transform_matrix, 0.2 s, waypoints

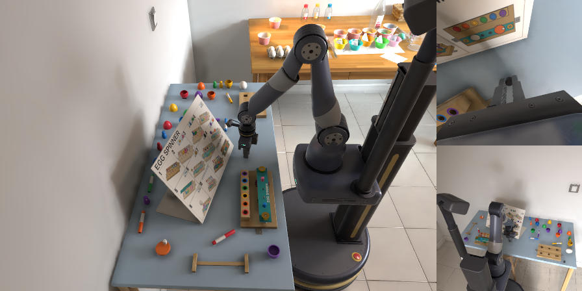R 382 -24 26, -1 1 -100, -23 -97 0, 15. Base. Camera 407 874 957, 8 -71 -70, -100 -6 -5
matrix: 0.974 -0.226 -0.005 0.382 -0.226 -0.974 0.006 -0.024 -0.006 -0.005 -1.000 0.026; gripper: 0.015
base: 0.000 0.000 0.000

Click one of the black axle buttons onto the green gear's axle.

matrix: 1.000 -0.024 -0.003 0.368 -0.024 -1.000 0.002 0.031 -0.003 -0.001 -1.000 0.078; gripper: 0.000
base: 0.000 0.000 0.001
